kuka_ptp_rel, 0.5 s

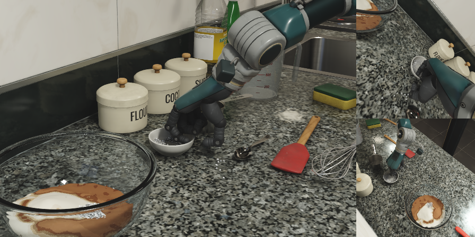R joints 78 76 -96 92 55 -56 67, 537 -469 20, -7 5 -100, 80 -60 -9, 13, tips 17 27 106, 17 67 108, 6 44 75, -10 40 66, -21 39 59. Torso joints 749. Camera 747 263 391, -21 -90 -38, -98 22 2

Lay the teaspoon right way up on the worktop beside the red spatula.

PTP_REL {A1 1.65, A2 0.65, A3 1.62, A4 1.69, A5 0.76, A6 -4.30, A7 1.00}
GRIP(13.3)
